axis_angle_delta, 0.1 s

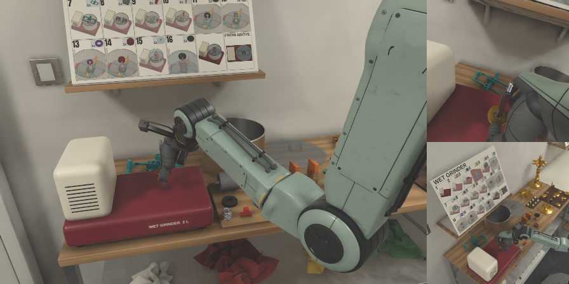R 603 -188 125, 32 16 -93, 51 -86 3, 21, tips 22 29 129, 23 83 130, 8 54 76, -14 52 68. Base. Camera 115 381 562, 45 -78 -43, -87 -49 -3

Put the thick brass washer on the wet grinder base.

position: 0.0 0.0 -2.9; rotation: -0.73 -0.61 -0.31 0.2; gripper: 0.6; thumb: 0.0 0.6 -0.3; index: 0.1 -0.8 -0.3; middle: 0.0 0.0 0.1; ring: 0.0 0.0 0.0
base: 0.0 0.0 0.0
